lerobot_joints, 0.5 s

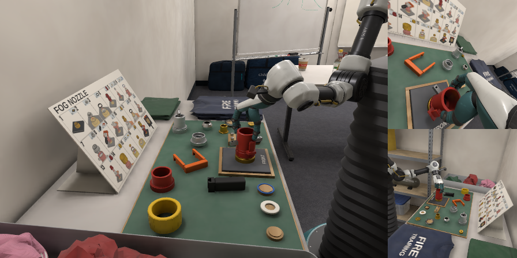R joints 25 -4 77 -41 -100 85, 489 -308 125, 1 0 -100, -2 -100 0, 55, tips 17 10 125, 25 79 125, 7 80 125, -10 43 56, -22 42 51. Torso joints 447. Base. Camera 1085 192 490, -55 -72 -42, -79 62 -2
{"j1.pos": 25.0, "j2.pos": -3.8, "j3.pos": 76.9, "j4.pos": -41.2, "j5.pos": -100.3, "j6.pos": 84.8, "grip.pos": 57, "thumb_x.pos": 17.4, "thumb_y.pos": 10.1, "thumb_z.pos": 124.6, "index_x.pos": 24.8, "index_y.pos": 79.3, "index_z.pos": 125.4, "middle_x.pos": 6.6, "middle_y.pos": 80.1, "middle_z.pos": 125.5, "ring_x.pos": -10.1, "ring_y.pos": 42.8, "ring_z.pos": 56.0, "little_x.pos": -21.9, "little_y.pos": 41.7, "little_z.pos": 50.7, "t1.pos": 447.0, "forward.pos": 0.0, "left.pos": 0.0, "turn_left.pos": 0.0}

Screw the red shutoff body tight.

{"j1.pos": 18.5, "j2.pos": -2.4, "j3.pos": 87.5, "j4.pos": -36.1, "j5.pos": -90.2, "j6.pos": 63.2, "grip.pos": 77, "thumb_x.pos": 14.9, "thumb_y.pos": 1.6, "thumb_z.pos": 124.7, "index_x.pos": 24.1, "index_y.pos": 90.4, "index_z.pos": 125.5, "middle_x.pos": 6.9, "middle_y.pos": 90.5, "middle_z.pos": 125.6, "ring_x.pos": -10.1, "ring_y.pos": 40.3, "ring_z.pos": 60.5, "little_x.pos": -21.1, "little_y.pos": 39.2, "little_z.pos": 55.6, "t1.pos": 446.9, "forward.pos": 0.2, "left.pos": 0.0, "turn_left.pos": 0.0}
